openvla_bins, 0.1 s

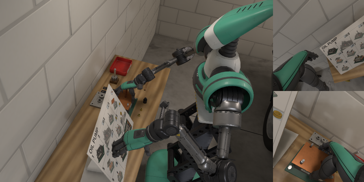R -69 48 1543, -15 81 56, -96 -26 12, 83, tips 15 -1 125, 21 97 126, 4 97 125, -12 98 122, -27 95 107. L -16 216 943, -11 74 67, 99 14 0, 96, tips 15 12 123, 21 -106 124, 4 -106 125, -13 -107 122, -28 -104 102. Base. Camera 1132, 11 -74 -67

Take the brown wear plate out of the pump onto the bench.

128 127 127 128 128 128 182 128 128 128 128 128 128 128 128 128 128 128 128 128 128 128 128 128 128 128 128 128 255 128 128 128 128 128 128 128 128 128 128 128 128 128 128 128 128 128 128
